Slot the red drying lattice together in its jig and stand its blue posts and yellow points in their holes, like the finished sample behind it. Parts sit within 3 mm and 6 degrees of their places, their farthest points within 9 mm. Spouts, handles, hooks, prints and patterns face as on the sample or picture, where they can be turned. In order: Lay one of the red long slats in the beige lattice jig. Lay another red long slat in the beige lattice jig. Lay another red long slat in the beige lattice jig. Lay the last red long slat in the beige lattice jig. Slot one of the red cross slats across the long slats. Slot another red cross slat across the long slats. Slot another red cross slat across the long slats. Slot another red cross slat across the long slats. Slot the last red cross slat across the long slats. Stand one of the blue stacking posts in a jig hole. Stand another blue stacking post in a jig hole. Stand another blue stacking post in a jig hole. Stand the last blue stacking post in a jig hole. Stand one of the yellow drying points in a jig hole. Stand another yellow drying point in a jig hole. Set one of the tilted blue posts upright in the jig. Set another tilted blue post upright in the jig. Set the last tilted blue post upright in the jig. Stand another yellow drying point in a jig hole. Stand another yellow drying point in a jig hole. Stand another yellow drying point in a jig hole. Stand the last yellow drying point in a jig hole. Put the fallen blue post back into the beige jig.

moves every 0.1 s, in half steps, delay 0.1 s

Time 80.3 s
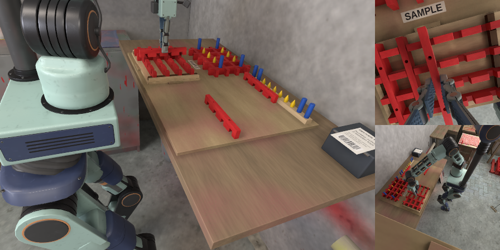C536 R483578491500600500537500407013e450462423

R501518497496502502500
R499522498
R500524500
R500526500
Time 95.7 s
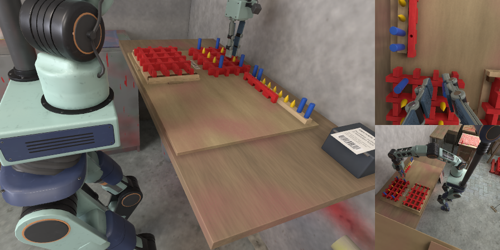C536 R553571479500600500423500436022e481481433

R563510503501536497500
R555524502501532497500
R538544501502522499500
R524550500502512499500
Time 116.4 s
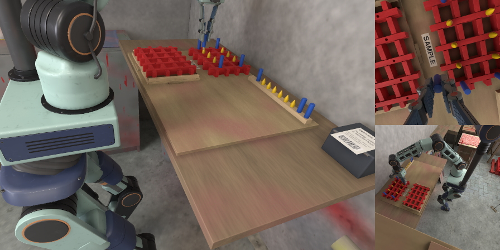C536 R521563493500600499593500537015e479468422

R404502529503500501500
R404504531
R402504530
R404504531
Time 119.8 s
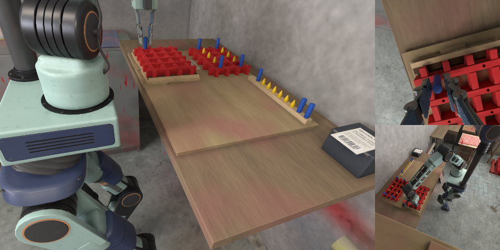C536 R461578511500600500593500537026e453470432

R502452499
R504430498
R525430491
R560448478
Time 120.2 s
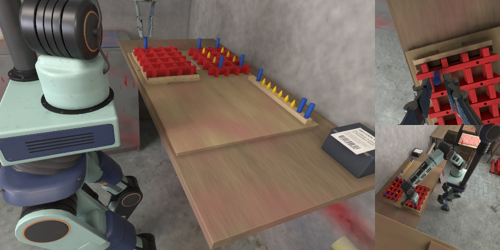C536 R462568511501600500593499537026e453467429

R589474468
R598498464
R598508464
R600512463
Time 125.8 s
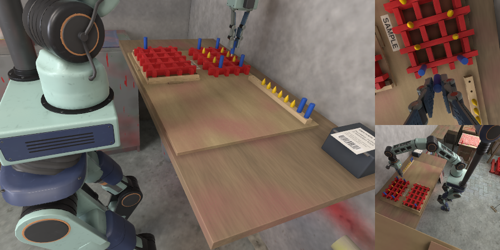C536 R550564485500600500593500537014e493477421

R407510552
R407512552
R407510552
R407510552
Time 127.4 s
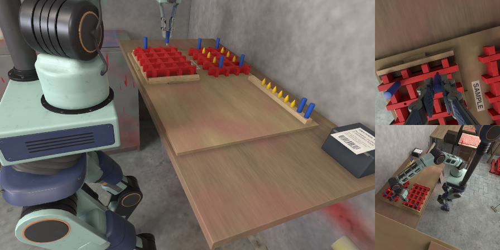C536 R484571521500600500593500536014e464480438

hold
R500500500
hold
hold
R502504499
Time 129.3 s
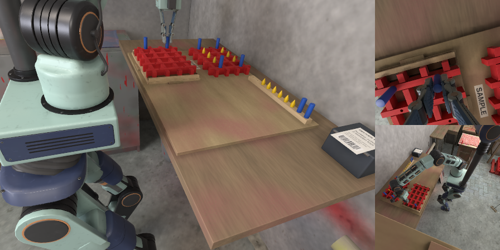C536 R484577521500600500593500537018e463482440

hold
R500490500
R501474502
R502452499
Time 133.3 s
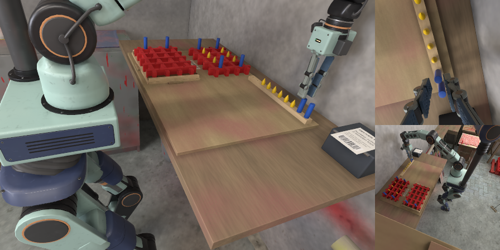C536 R602574414500600500593500537026e520485392

R500514500
R502526499
R504534498
R502532499
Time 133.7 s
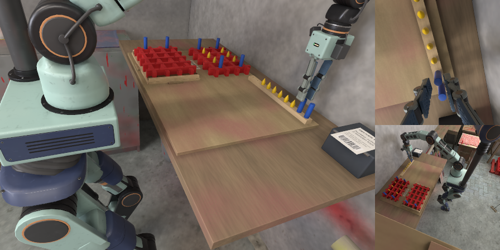C536 R603578414500600500593500537026e520486392

R500524500
R501516502
hold
hold
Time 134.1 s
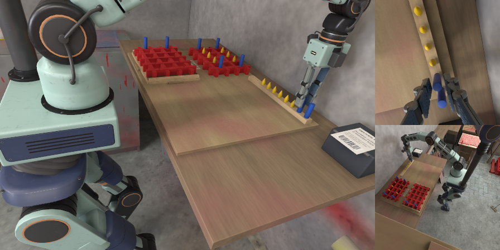C536 R603583414500600500593500537026e521488392

R500498500500500500474
hold
hold
hold
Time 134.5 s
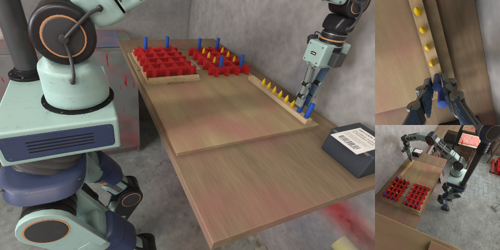C536 R603583414500600500593500537015e521488392

hold
hold
R500498500
R500488500
R498472501
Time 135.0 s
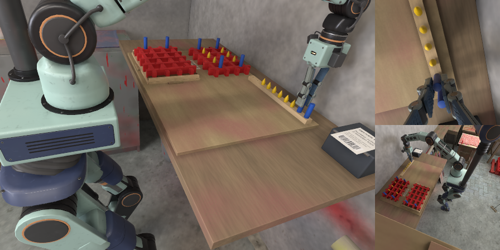C536 R603582414500600500593500537014e521488392

R493450503
R483438505
R451446517
R421464530e436428517
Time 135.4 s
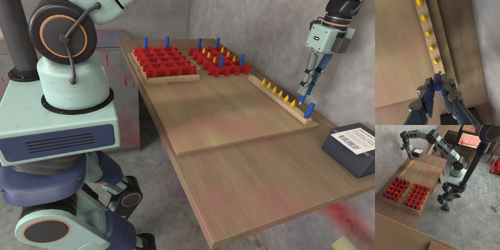C536 R600571415500600500593500537014e518483392

R405482537498500501500e428430521
R401496539
R400502537
R400502537
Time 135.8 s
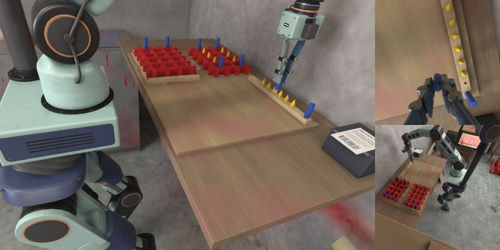C536 R579568423501600500593500537014e504468395

R401502539
R401502539
R401502539
R400502537
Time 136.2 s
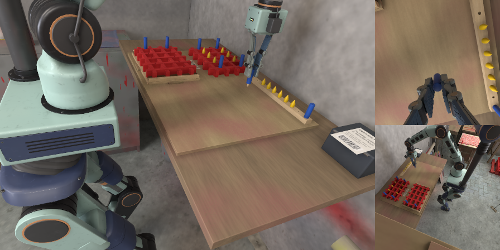C536 R557569431500600500593500536014e490458396

R401502539
R401502539
R401502539500500500500
R399502540
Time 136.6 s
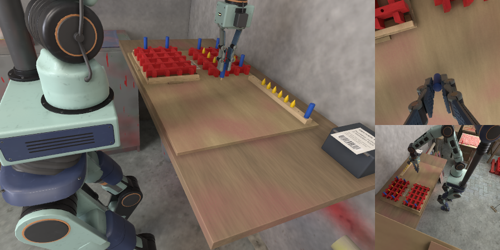C536 R536569439500600499593500536014e478452395

R399502540
R400504537
R400504537501500502500
R401502539
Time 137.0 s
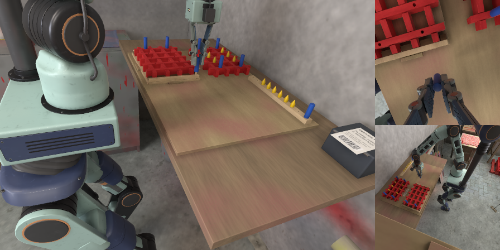C536 R514570448501600499593499536014e469449394

R401502539
R405502537
R412502534
R427502528
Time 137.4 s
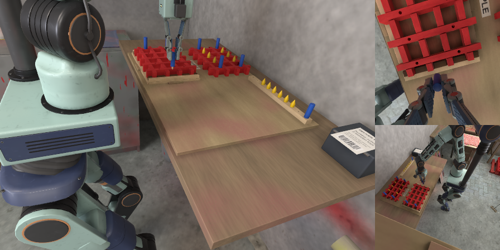C536 R492571456501600499593500536014e462447393

R450502520
R468502512
R484502507
R495504502
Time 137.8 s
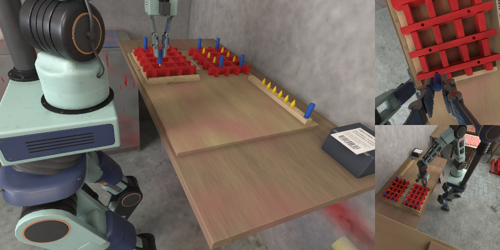C536 R482571459500600499593500536014e459447394

R500504500
hold
hold
hold
R503506501
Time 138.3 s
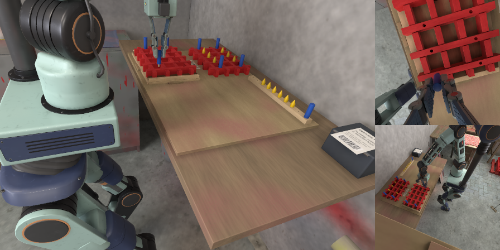C536 R482572459500600500593500536014e459447395

R504512500
R504514498
R502514499
R500514500
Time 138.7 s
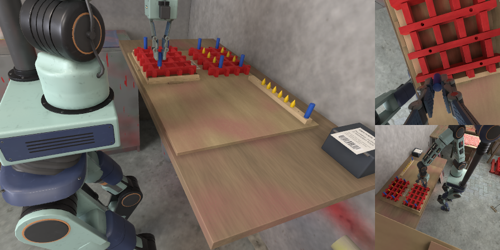C536 R482574459500600499593500536014e460448396

R500516500
R500514500
R500512500
R498510501
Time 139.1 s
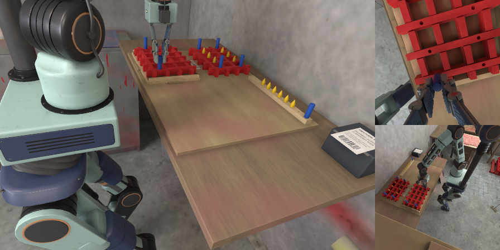C536 R483577459500600500593500536014e460448398

hold
hold
R500508500500500500511
hold
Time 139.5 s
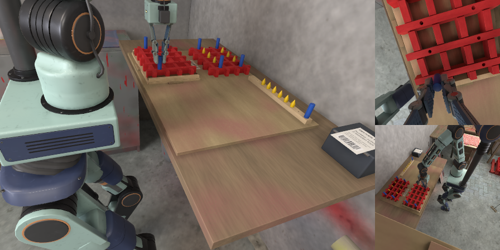C536 R482577459500600500593500536014e460448398

hold
hold
R500490500
R500474500
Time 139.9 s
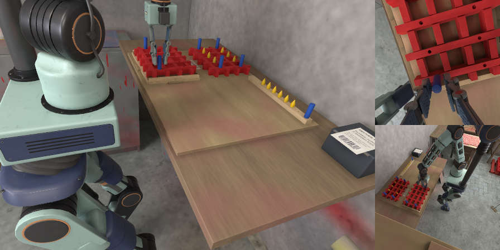C536 R482578459500600500593500536026e461449398

R500452500
R502432499
R522432490
R555448476
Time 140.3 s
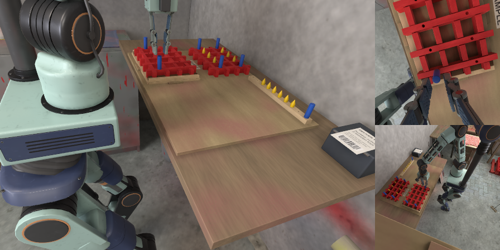C536 R483566459501600500593499536026e458446393

R583470466
R593492459
R595506458
R595512458e525508513
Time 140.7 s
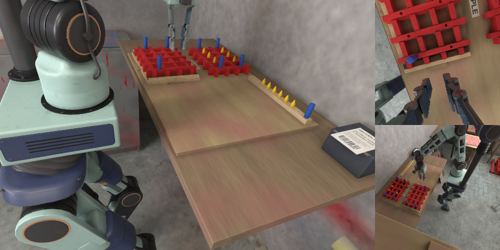C536 R501561452500600500593500536026e460445388

R593512459
R592512460
R595510458
R593510459500500500500
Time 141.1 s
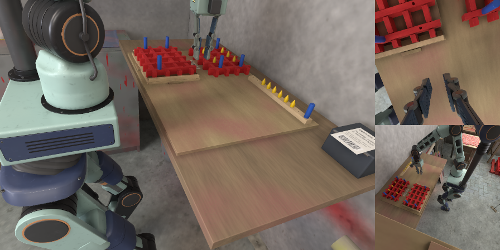C536 R521564443500600500593500536026e467447390

R593512459
R595512458
R593512459
R593512459
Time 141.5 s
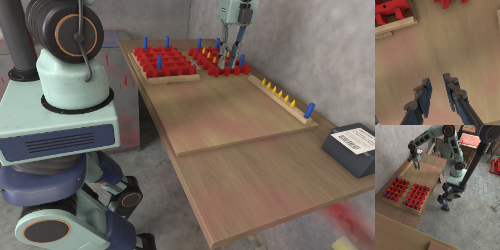C536 R542566434499600500593501536026e477451393

R593510459
R594510456
R593512459499500498500
R593512459
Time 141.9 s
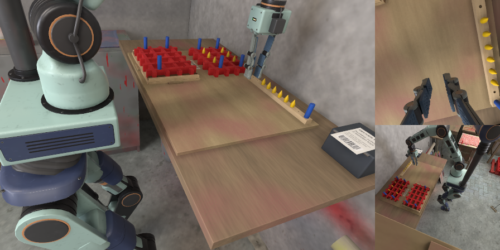C536 R563568425499600500593501536026e490457394

R594512461e558544503
R595512458e561548500
R593512459e563552494
R595510458
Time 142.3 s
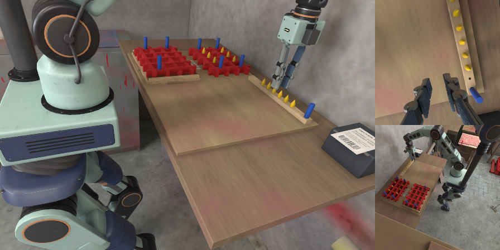C536 R583571416499600500593501537026e504467394

R588510462
R575510467
R557508475
R541504484
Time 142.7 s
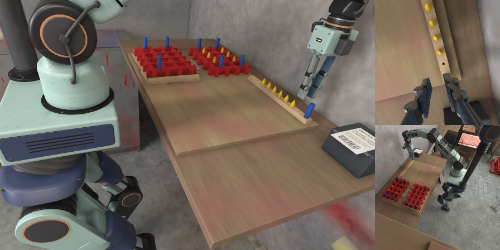C536 R601573408499600500593501536026e517481391

R525504491
R510506498
hold
hold
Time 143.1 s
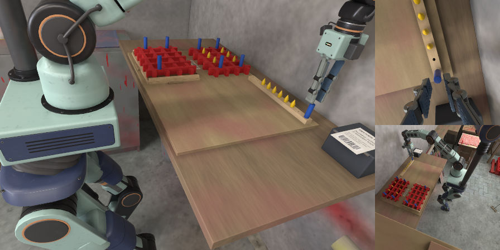C536 R606574407500600500593500536026e522486390

R500500500
hold
hold
R502512499
R501526497
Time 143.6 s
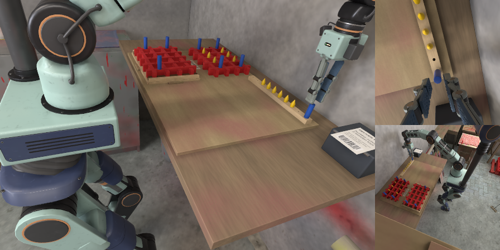C536 R606574407500600500593500536026e521486390

R501534497
R500534500
R500526500
R500516500
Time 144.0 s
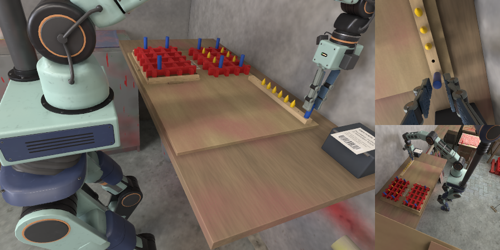C536 R606581406500600500593500536026e523488390

R500506500
hold
hold
R500500500500500500474
hold
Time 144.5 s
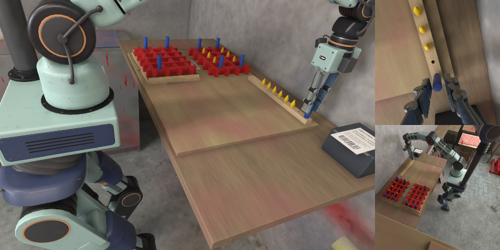C536 R606583406500600500593500536026e523489390

hold
hold
hold
hold
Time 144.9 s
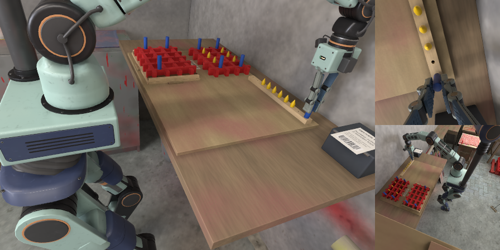C536 R606583406500600500593500536014e523489390

R500498500
R500486500
R500470500
R495448504
R482438510
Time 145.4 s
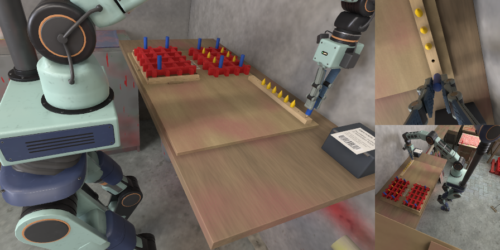C536 R606578407500600500593500536014e522488390

R456446528
R428466545
R413484556
R407496558
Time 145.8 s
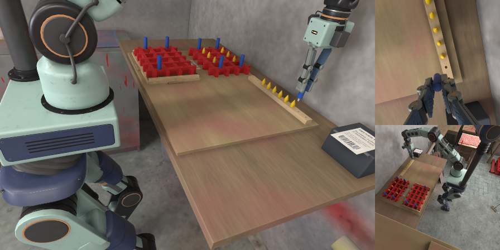C536 R594568414501600500593499536014e514477392

R409502557e440454526
R411502556
R409502557
R409502557
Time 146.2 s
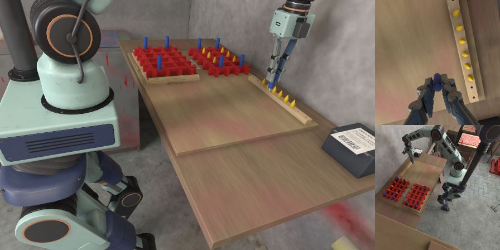C536 R574569426501600500593499536014e500465397

R411502556
R411502556
R411502556
R409502557
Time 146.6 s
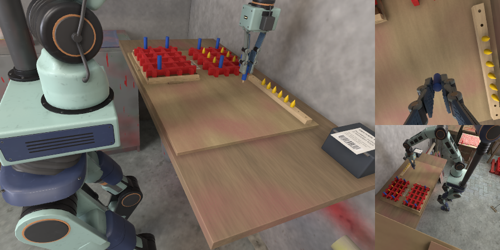C536 R555569438500600500593500536014e489459399

R408502560
R407502558
R409504557
R411504556
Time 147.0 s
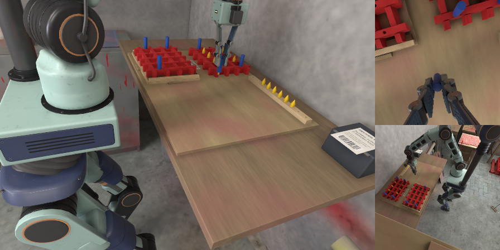C536 R534570451500600500593500536014e479455401

R411502556
R411502556e461494515
R421502550
R434502544
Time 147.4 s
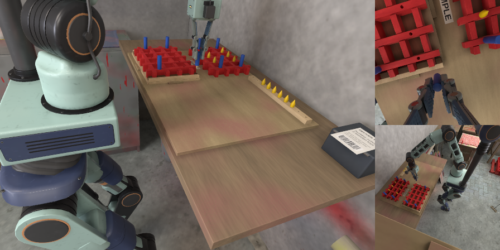C536 R515570463500600499593500536014e471453404

R452502530
R469502520
R486502508
R495504502
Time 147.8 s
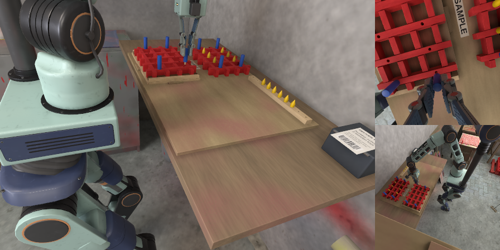C536 R506571469500600499593500536014e467453406

R500504500
hold
hold
hold
R500504500
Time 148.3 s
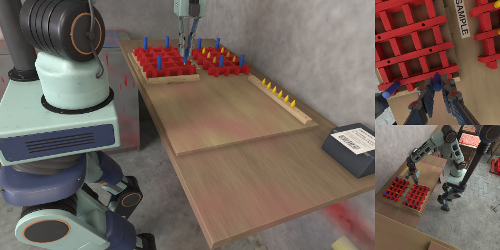C536 R506571469500600500593501536014e467454406

R501510502
R501514502
R500514500
R500514500502500499500
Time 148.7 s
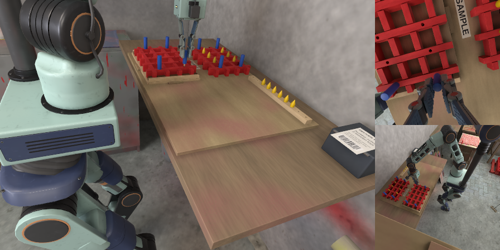C536 R506573469500600499593501536014e468454407

R500516500
R500514500
R500512500
hold
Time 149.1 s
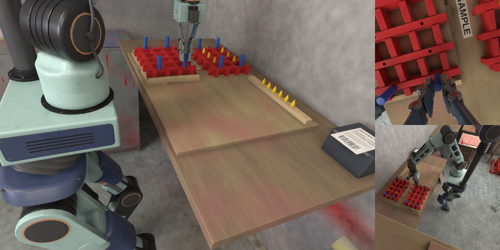C536 R506576469500600500593500536014e468455408

hold
hold
R500502500500500500510
R500502500500500500509
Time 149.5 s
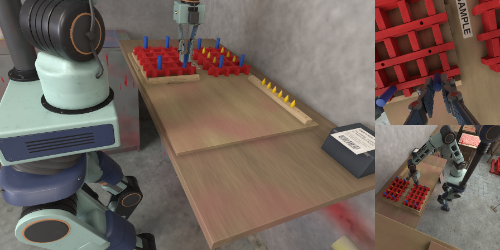C536 R506577469500600500593500536014e468455409

hold
hold
R500490500
R500474500
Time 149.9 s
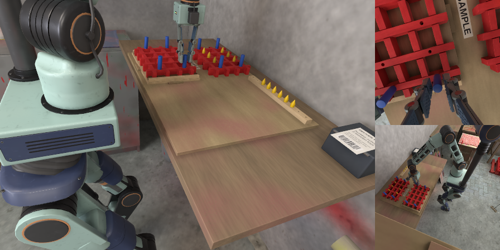C536 R506577469500600500593500536024e468455409

R502452499
R504430500
R527434497
R565460493
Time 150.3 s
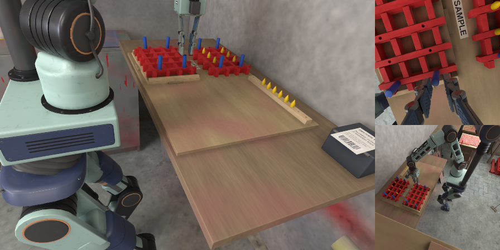C536 R506567469500600500593500536024e466452404

R596492489
R606514488498500501500
R604524489
R602528488
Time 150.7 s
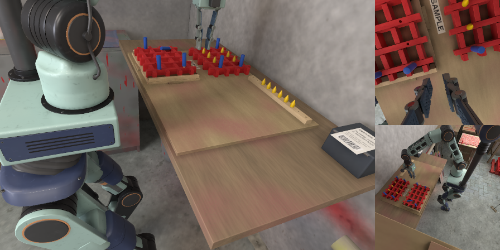C536 R524563467500600500593500536024e474455406

R604528487e552540525
R604528487
R600528489
R602528488
